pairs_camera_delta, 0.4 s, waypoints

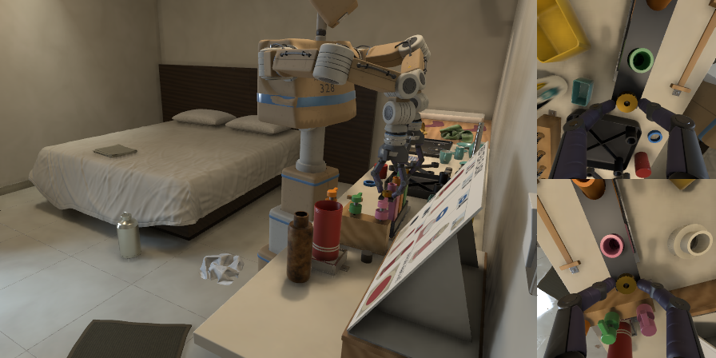R 358 37 1096, -2 94 33, 64 27 -72, 30, tips 0 -24 145, 0 23 146. L 489 -35 1309, -2 94 35, -98 -10 20, 32, tips 0 25 146, 0 -24 146. Base. Camera 544, 1 -94 -33

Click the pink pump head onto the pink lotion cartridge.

R: position x=+0 y=-7 z=-3 grip=+5 thumb thumb_x=+0 thumb_y=-2 thumb_z=+1 index index_x=+0 index_y=+3 index_z=+1 | L: position x=+0 y=-8 z=-6 rotation rx=-0.9 ry=-0.1 rz=-0.2 grip=+3 thumb thumb_x=+0 thumb_y=+2 thumb_z=+0 index index_x=+0 index_y=-2 index_z=+0 | base forward=+0 left=+1 turn_left=+0.0
